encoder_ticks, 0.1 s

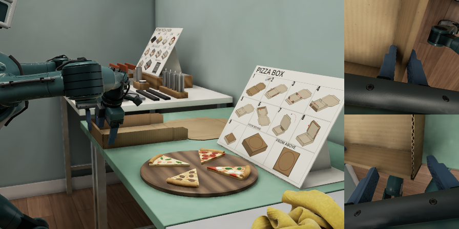R joints 103 47 -104 113 113 -62 50, 398 -90 854, -8 43 -90, 16 -88 -44, 80. L joints 89 31 -86 114 89 -94 -7, 390 76 836, 3 0 -100, -100 0 -3, 18. Torso joints 254. Base. Camera 117 -1331 1198, 38 90 -22, 92 -39 0
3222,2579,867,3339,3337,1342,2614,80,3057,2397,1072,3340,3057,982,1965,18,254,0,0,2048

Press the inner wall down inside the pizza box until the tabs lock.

3221,2581,868,3340,3338,1343,2610,80,3052,2395,1070,3330,3068,980,1958,29,254,0,0,2048
